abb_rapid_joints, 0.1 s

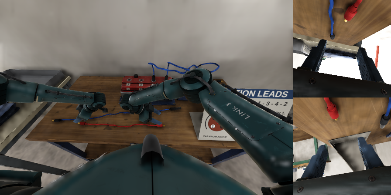R joints 85 -14 -125 67 90 -107 -9, 412 -54 90, 1 -77 -64, 100 0 1, 55. L joints 90 45 -129 101 60 -99 -21, 406 408 89, -6 77 -63, -100 -8 0, 55. Torso joints 447. Base. Head 2 47. Camera 109 3 575, 69 3 -73, 4 -100 0
T_ROB_R: MoveAbsJ [84.6,-13.6,-124.8,67.0,90.3,-106.7,-9.0], vmax, fine, tool0;
T_ROB_R: g_MoveTo 55.2;
T_ROB_L: MoveAbsJ [89.7,45.2,-128.7,100.7,60.4,-98.8,-21.2], vmax, fine, tool0;
T_ROB_L: g_MoveTo 55.1;
Set_torso [446.8];
Set_base [0.0,0.0,0.0];
Set_head [2.2,46.5];

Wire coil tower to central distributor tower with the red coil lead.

T_ROB_R: MoveAbsJ [83.0,-13.6,-125.8,66.5,89.1,-105.6,-9.0], vmax, fine, tool0;
T_ROB_R: g_MoveTo 33.4;
T_ROB_L: MoveAbsJ [88.0,44.9,-129.5,100.2,58.2,-96.9,-21.2], vmax, fine, tool0;
T_ROB_L: g_MoveTo 32.1;
Set_base [-0.1,-0.1,0.0];
